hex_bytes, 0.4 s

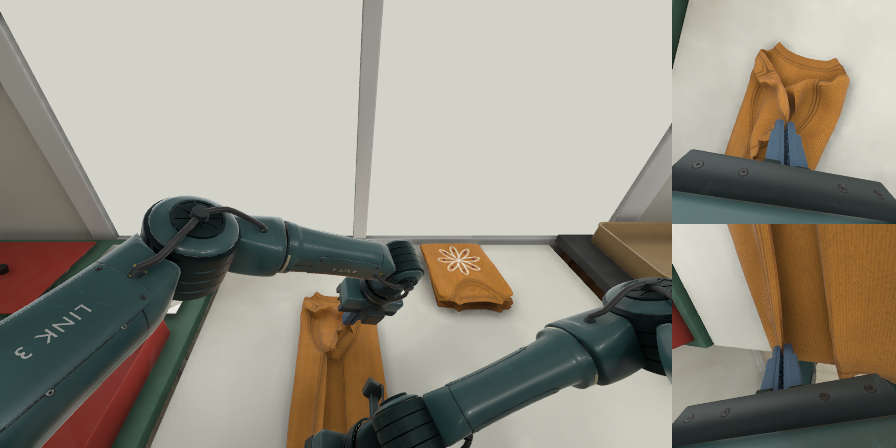R -32 542 129, -52 85 0, 85 52 0, 3. L 28 508 386, -35 91 21, 93 32 15, 3. Base. Head 0 35. Camera 1358, 0 57 82, 100 0 0

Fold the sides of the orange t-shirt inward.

80383F82989F7FE7FEFE87BD8998B686D8527BCFD0800800800800800
